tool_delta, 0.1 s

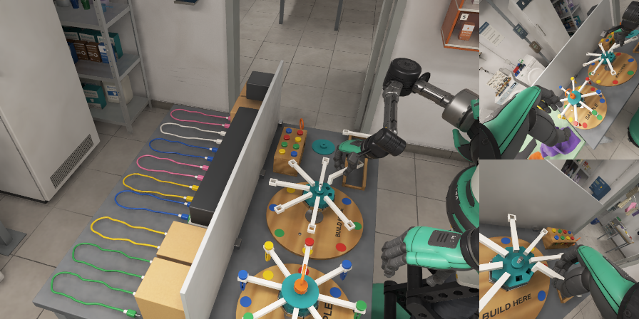R 316 846 851, -2 100 3, -49 -4 87, 6, tips 15 37 124, 24 58 126, 6 59 125, -10 42 56, -22 41 51. L 302 606 360, 0 100 0, 79 0 -61, 46, tips 15 -16 125, 21 -77 126, 4 -77 125, -12 -78 122, -28 -80 109. Base. Camera 1023, 0 68 73, 100 1 0

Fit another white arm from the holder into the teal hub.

R502495511500500504494t503522491i498489496m500490495r500500500l501500500 L502500500500500500501t500500500i500500500m500501500r500500500l500499500 B500500500
